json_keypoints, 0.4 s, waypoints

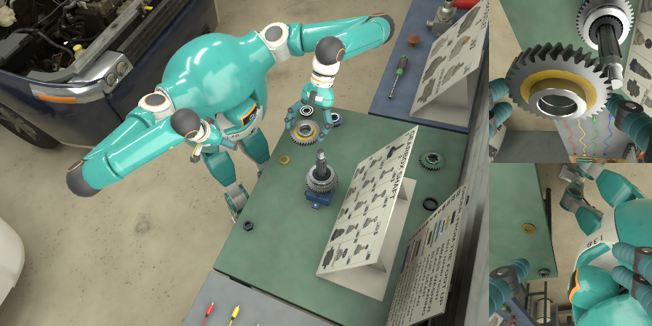R 277 -131 1072, -29 34 -89, -86 -51 8, 72, tips 0 -45 146, 12 44 147, -12 45 146. L 419 88 1076, 11 -44 -89, 94 35 -6, 84, tips 0 40 149, 12 -60 147, -12 -61 147. Base. Camera 983 -316 1907, -57 19 -80, 54 82 -19
{"right": {"points": [311.7, -172.0, 1179.8, 316.8, -107.5, 1068.7, 237.5, -154.5, 1076.3], "thumb": [0.0, -45.0, 145.7], "index": [11.5, 44.2, 146.9], "middle": [-11.5, 44.9, 146.5]}, "left": {"points": [406.4, 140.4, 1182.8, 467.9, 106.0, 1072.6, 370.6, 70.1, 1078.4], "thumb": [0.0, 40.4, 149.1], "index": [11.5, -60.3, 146.9], "middle": [-11.5, -60.7, 146.6]}, "base": [0.0, 0.0, 0.000]}

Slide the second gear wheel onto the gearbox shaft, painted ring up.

{"right": {"points": [311.2, -171.9, 1180.0, 316.4, -107.2, 1068.8, 237.0, -154.3, 1076.4], "thumb": [0.0, -44.9, 145.7], "index": [11.5, 44.3, 146.8], "middle": [-11.5, 44.6, 146.5]}, "left": {"points": [415.7, 141.7, 1184.0, 470.4, 104.4, 1074.5, 387.0, 73.7, 1079.5], "thumb": [0.0, 19.2, 145.4], "index": [11.5, -33.4, 147.7], "middle": [-11.5, -60.8, 146.3]}, "base": [-0.1, 0.0, 0.000]}
